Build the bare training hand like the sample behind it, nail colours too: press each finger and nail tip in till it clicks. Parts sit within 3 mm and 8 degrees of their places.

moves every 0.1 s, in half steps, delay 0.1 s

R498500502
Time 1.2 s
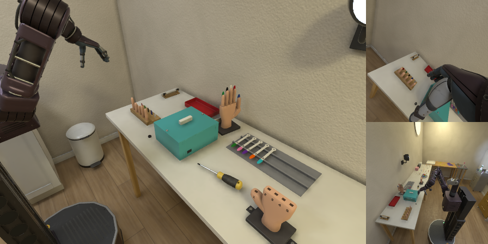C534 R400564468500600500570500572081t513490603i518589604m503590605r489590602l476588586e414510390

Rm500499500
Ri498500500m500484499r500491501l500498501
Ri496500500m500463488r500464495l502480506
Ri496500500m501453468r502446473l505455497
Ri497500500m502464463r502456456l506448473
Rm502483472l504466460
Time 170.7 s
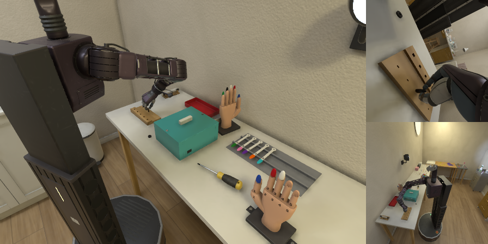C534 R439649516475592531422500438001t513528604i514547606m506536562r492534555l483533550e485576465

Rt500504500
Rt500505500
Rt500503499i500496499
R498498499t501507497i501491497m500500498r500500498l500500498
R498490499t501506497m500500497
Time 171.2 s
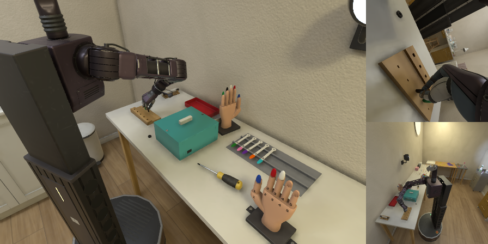C534 R439649516475592531422500438000t512531605i514544606m506536562r492534555l483533550e485576465

R499478497t501508498i502490497r500500497
R505458491500506500500t501508498m500500497l500500498
R516442479500512500500m500500497r500500498
R534434457500524500500i500494498r500500498l501500498
R550436436500534500500m500500497r500500498l501501498
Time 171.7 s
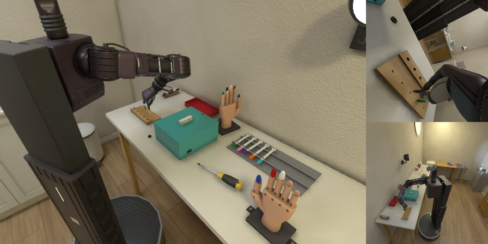C534 R443637512478592534416500445000t512530605i515541605m506536557r492534552l482533546e494567457

R560440423500540500500
R561444419500542500500i501494498r500500498l500501499
R561448419500544500500e549450372
R560452419500544500500t502509497m500501499r499501498l500501499e533454370
R561454417499544502500e519466363
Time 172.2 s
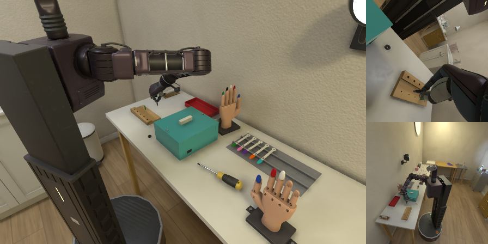C534 R459624493492591540402501478000t512531605i514541605m506536555r492534549l482534545e509554425

R560456419499544502500
R561458417500544500500
R562460415498544499500
R562462415498546499500
R562462415498546499500
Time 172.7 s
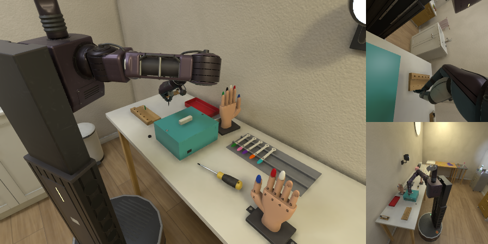C534 R476613471508591540402500519000t512531605i514542605m506537554r491535548l482535544e505551386

R562462415500546500500
R560464414499546502500e420520382
R561466412497546501500
R560468414498546499500
R561468412498548499500
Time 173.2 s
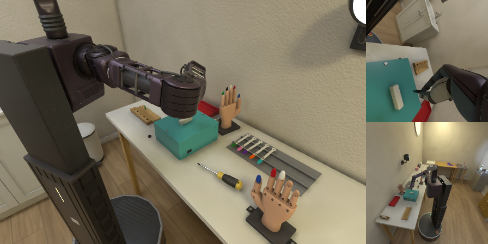C534 R493603447523591533418500558000t512531605i514542605m506537554r491535548l482535544e484555356

R560468414500548500500e420508441
R561468412500548500500e423508449
R561470412498548499500e434500462
R561472412498548499500e443496471
R559472411498548499500e449494477
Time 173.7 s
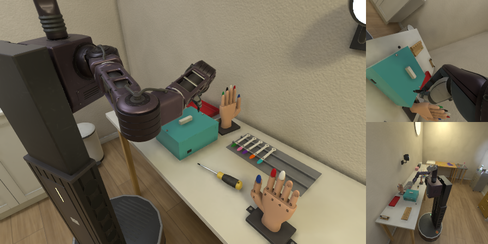C534 R509595423535591520451500587000t512531605i514542605m506537554r491535548l482535544e465556344

R557472410500548500500e457492484
R557474410500548500500e461486484
R556476412498546499500e472488489
R557476410498548499500
R557478410498548499500t503510497i501494498r500501500
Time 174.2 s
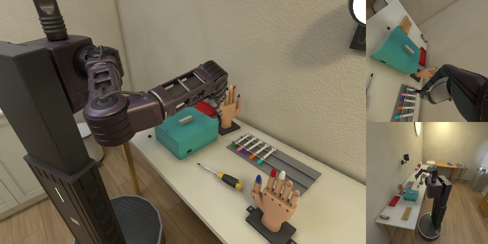C534 R525588398540592504492499600000t512531605i514542605m506537554r491535548l482535544e455553340

R555482409498548499500
R556484408498548499500e498484499
R556486405498550499500e500488500
R555490407500548500500
R556492405498548499500
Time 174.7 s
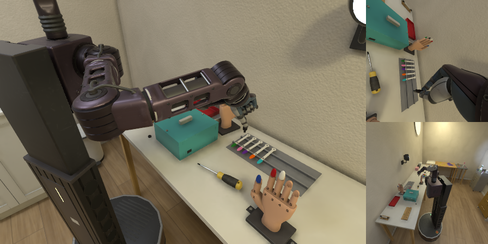C534 R540584372537592486536500593000t513531605i514542605m506537554r492536549l482535544e454548339

R556498405498550499500
R553506406498550499500
R550520411498546499500e535502512
R546536418498542499500e536516513
R533548443498530499500
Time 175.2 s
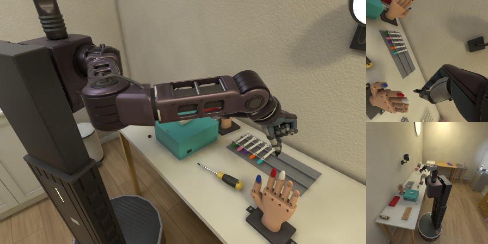C534 R553586346528592472571500570000t513531605i514542605m506537554r492536549l482535544e461547342

R519552469498516499500
R507542490498506499500
R502524501
R499510506
hold
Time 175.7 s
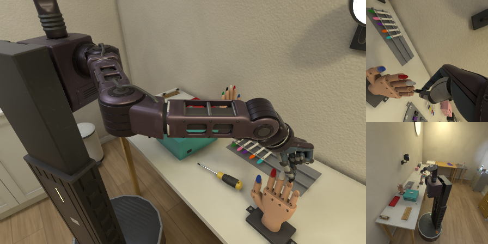C534 R557596339525592469579500561000t513531605i514542605m506537554r492536549l482535544e463550343

hold
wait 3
R499498506
R498498508
hold
hold
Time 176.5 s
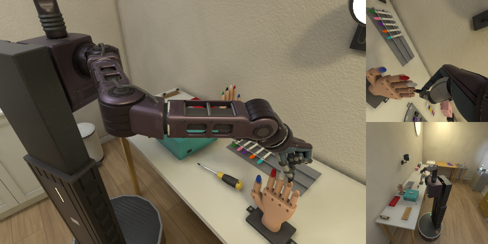C534 R557596339525592469579500562000t513531605i514542605m506537554r492536549l482535544e463550343

hold
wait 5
R504510505495514504500
R508518506492524507500
R507518508493518505500
R502512505
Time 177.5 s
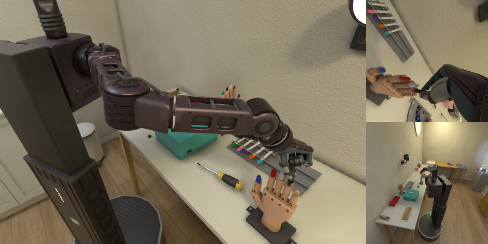C534 R558599340518591463585504552000t513531605i514542605m506537554r492536549l482535544e466546344

R499508502
R497506501
hold
hold
hold
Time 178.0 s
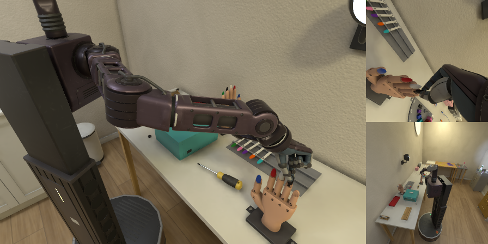C534 R558600340518591463585504552000t512531604i514542605m506537554r492536549l482535544e466547344

R499506502t502512496i501491497m500500499r500500499l500500499
hold
R499506502r500501499
Rt503512496r500501499
hold
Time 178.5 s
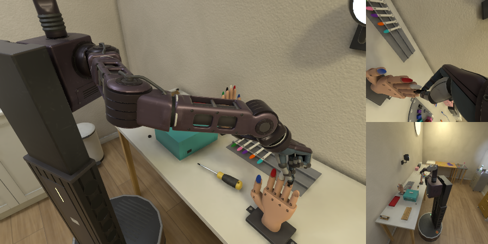C534 R558600340518591463585504552000t512532604i514543605m506537553r492536547l482535543e466547344

hold
R500500500
R500496500t504510496i502492497m500501499
R499488502t503510497
R498480504t503509497
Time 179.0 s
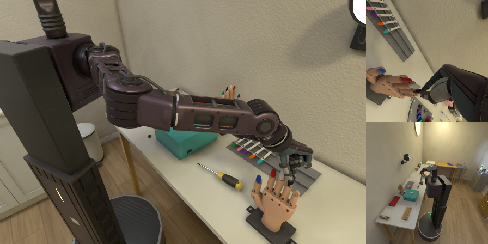C534 R558599340518591463585505552000t513533604i515543606m506538553r492536547l482535543e466546344

R494480503
R495484502t502508497i500492497m500499501
hold
R498496504
hold
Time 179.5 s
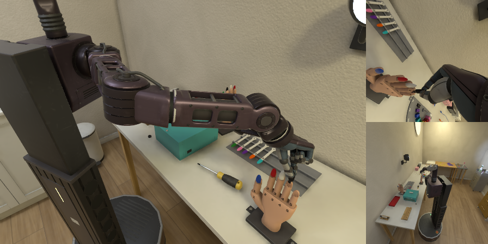C534 R558596340518591463585505552000t513532604i514543605m506537553r492536547l482535543e465544344

Rr500500501
hold
hold
R499500502
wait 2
R496508503506490492500
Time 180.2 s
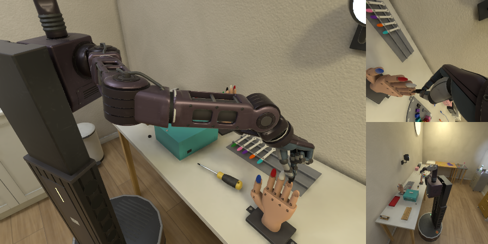C534 R558596340519591463585504553000t513532604i514543605m506537554r492536548l482535543e465545344

R495516502511482488500
R495518502510486490500
R498512504
R500508504
R500506504
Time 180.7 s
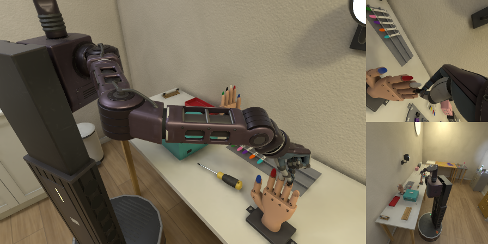C534 R558600340527592470580496559000t513532604i514543605m506537554r492536548l482535543e462552343

R498504504
hold
hold
hold
R499504502t502510497i502489496
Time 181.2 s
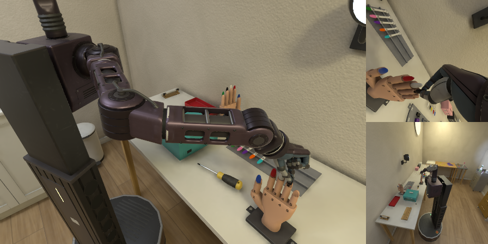C534 R557600340527592470580496559000t513532604i514543606m506537554r492536548l482535543e462552343

R499506502r500500499
hold
Rm500501499
hold
hold
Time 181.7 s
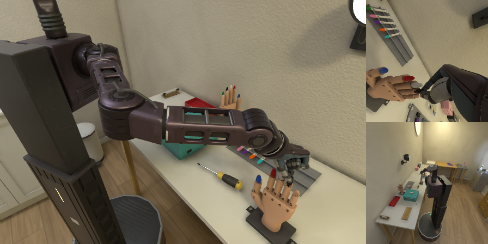C534 R557600340527592470580496559000t512532604i514543606m506538553r492536547l482535543e463552343

R501508503499504502500t503515494i502484493
R501510503499506502500t504516494i503483493
R501514503500506500500
R500518500
hold
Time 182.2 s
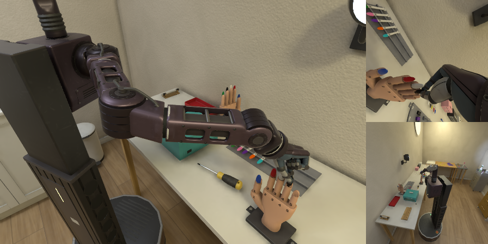C534 R557602340526592469582496557000t511533604i514542605m506538553r492536547l482535543e463552343

R500510500499500502500
hold
Rt505517493
R500508500
R500504500t506517493e497510501
R499498502i503484493
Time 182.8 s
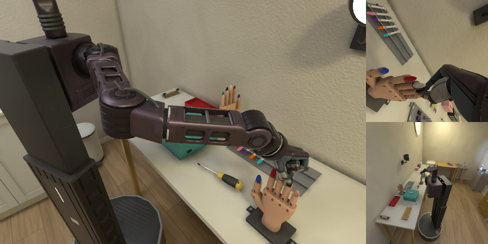C534 R557602340526592469582496557000t512533604i514542605m506538553r492536547l482535543e463552343

R499496502
hold
hold
Rt503513495i502488495
R498500504t501504499i501496499
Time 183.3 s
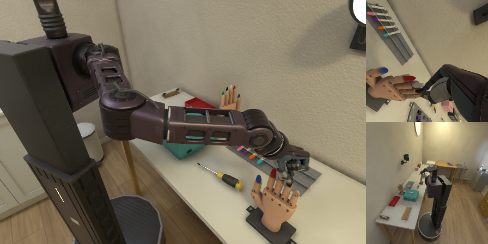C534 R558602339525592469582496557000t513533604i514543605m506538553r492536547l482535543e463552343

R498496504t500499500i500501500
R498486504t500497500i500503500
R496470507500498500500t500495500i499505500
R491458513500494500500t500487499i498518499m500499504r500500501l500500502
R475456534500484500500t500490500i498517499m500498506r500497503l500499503
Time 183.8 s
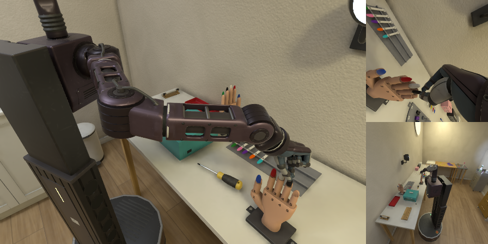C534 R557596340526592470581496558004t512526604i514547607m506538553r492536548l482535543e462550342

R459462560500472500500t500495500i499511498m500498506r500498505l500498505
R446476580500462500500i500503500r500499503l500499503
R438488589500456500500m500499503r500500502l500500503e459514487
R434500594500454500500m500500502r500500502e465524490
R435506595500452500500e470526493
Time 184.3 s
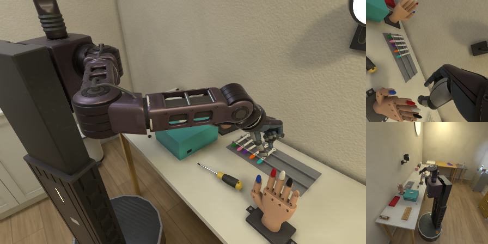C534 R543591360535591479558497582013t512521604i513558606m506535560r492534552l482533548e451549339

R435510595499452502500m500501501r500500502l500500501e480522496
R435512595499452502500m499501501r500500502e487486495
R435516595500452500500m499501501e493438501
R436518593502454501500m500500501l501499501e501442503
R436518593501454503500m500500501e508488502
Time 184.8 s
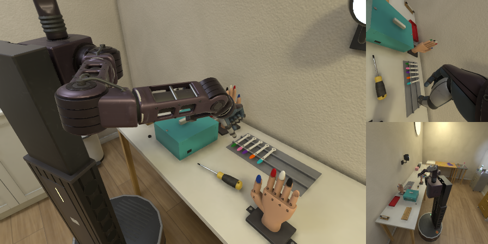C534 R527594384540591494519498598013t512521604i513558606m505537562r492534555l482533550e447542338

R436520593499452502500e513516500
R436522593500452500500
R438522594502454501500
R438522594500454500500
R437522591500454500500e545512513
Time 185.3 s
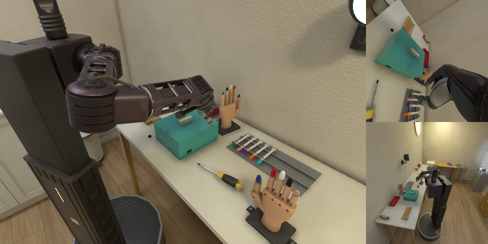C534 R510600409539591511477498597013t512521604i513558606m505536562r492534555l482532550e453545339

R437524591500454500500e554520518
R439524592500454500500
R439524592500454500500
R439526592499454502500
R440526590499456502500e591512554
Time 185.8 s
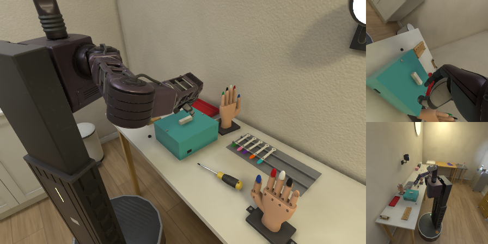C534 R494607433531591526439499579013t512521604i513558606m505536562r492534555l482532550e471547347

R439526592500454500500e595516565
R440526590500454500500e597514582
R440528590500456500500e593512598
R439528592500456500500e588516611
R439528592500454500500
